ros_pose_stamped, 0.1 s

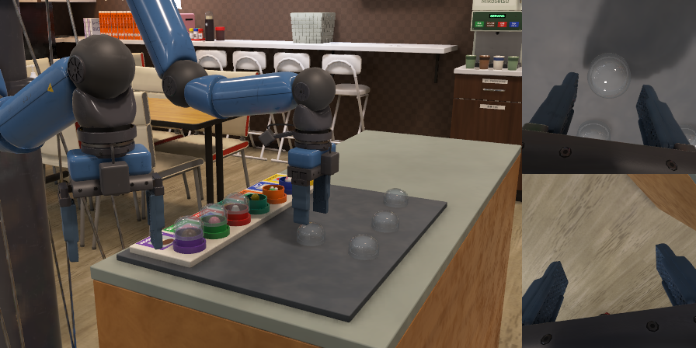R 516 -251 939, 0 0 -100, 56 83 0, 94. L 570 167 870, 0 0 -100, -1 100 0, 63. Base. Camera 1062 -729 1226, -54 80 -27, 83 56 -1
right_pose: {position: {x: 0.5159, y: -0.2512, z: 0.9392}, orientation: {x: -0.292, y: -0.956, z: 0.000, w: 0.002}}
right_gripper: {position: 0.0940}
left_pose: {position: {x: 0.5701, y: 0.1671, z: 0.8697}, orientation: {x: 0.004, y: -1.000, z: 0.000, w: 0.001}}
left_gripper: {position: 0.0630}
base: {forward: 0.0000, left: 0.0000, turn_left: 0.000}

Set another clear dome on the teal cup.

right_pose: {position: {x: 0.5151, y: -0.2511, z: 0.9397}, orientation: {x: -0.292, y: -0.956, z: 0.000, w: 0.002}}
left_pose: {position: {x: 0.5702, y: 0.1676, z: 0.8647}, orientation: {x: 0.004, y: -1.000, z: 0.000, w: -0.002}}
